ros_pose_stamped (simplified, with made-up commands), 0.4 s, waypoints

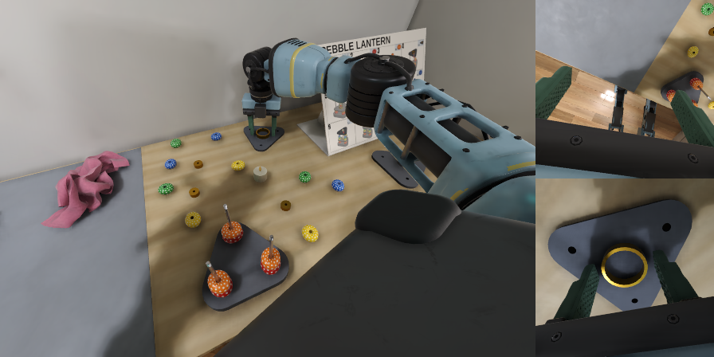R 672 -391 22, -1 -1 -100, -69 -72 1, 61. L 515 185 388, 0 0 -100, 0 -100 0, 110. Base. Head -38 48. Camera 205 -48 431, 53 -41 -75, -61 -79 0
right_pose: {position: {x: 0.6722, y: -0.3911, z: 0.0223}, orientation: {x: 0.928, y: -0.373, z: -0.002, w: 0.007}}
right_gripper: {position: 0.0607}
left_pose: {position: {x: 0.5153, y: 0.1852, z: 0.3875}, orientation: {x: 1.000, y: 0.000, z: 0.001, w: 0.001}}
left_gripper: {position: 0.1100}
base: {forward: 0.0000, left: 0.0000, turn_left: 0.000}
head: {pan: -0.661, tilt: 0.841}

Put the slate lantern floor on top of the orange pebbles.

right_pose: {position: {x: 0.6723, y: -0.3910, z: 0.0222}, orientation: {x: 0.929, y: -0.369, z: -0.002, w: 0.006}}
right_gripper: {position: 0.0206}
left_pose: {position: {x: 0.5151, y: 0.1853, z: 0.3876}, orientation: {x: 1.000, y: 0.001, z: 0.001, w: 0.001}}
